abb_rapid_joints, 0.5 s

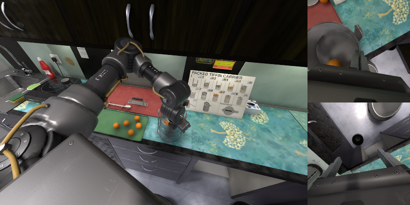R joints -4 132 -6 119 -58 31 128, 355 -524 327, 0 0 -100, 0 100 0, 110. L joints 99 20 -109 126 -69 -29 -8, 486 106 150, 41 -16 -90, -36 -93 0, 4. Torso joints 798. Base. Head 33 44. Camera 119 44 657, 61 39 -69, 54 -84 0
T_ROB_R: MoveAbsJ [-4.4,132.4,-5.7,119.3,-57.6,30.9,128.0], vmax, fine, tool0;
T_ROB_R: g_MoveTo 110.0;
T_ROB_L: MoveAbsJ [98.7,20.1,-109.4,126.0,-68.5,-28.6,-7.9], vmax, fine, tool0;
T_ROB_L: g_MoveTo 3.9;
Set_torso [797.5];
Set_base [0.0,0.0,0.0];
Set_head [32.7,44.0];

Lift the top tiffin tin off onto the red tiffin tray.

T_ROB_L: MoveAbsJ [101.7,20.4,-108.1,128.4,-70.0,-25.8,-5.4], vmax, fine, tool0;
T_ROB_L: g_MoveTo 0.0;
